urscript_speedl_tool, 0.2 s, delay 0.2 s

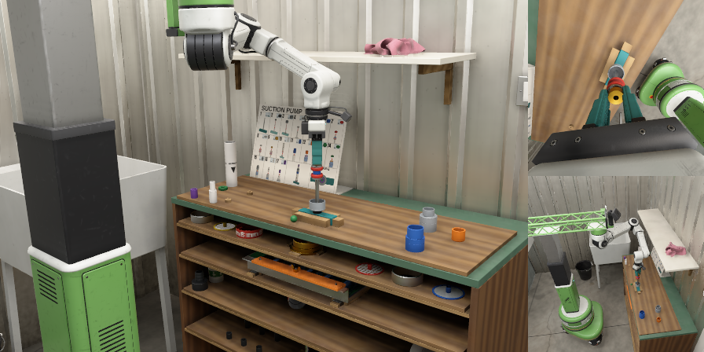R 147 400 1668, 0 100 0, -10 0 -99, 26. Base. Camera 607, -1 26 97, 100 3 0

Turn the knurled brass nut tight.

speedl(in_tool([0.000, 0.000, 0.000, -0.01, 0.00, 0.02]), a=5)
rq_move(145)
set_base([0.000, 0.000, 0.00])
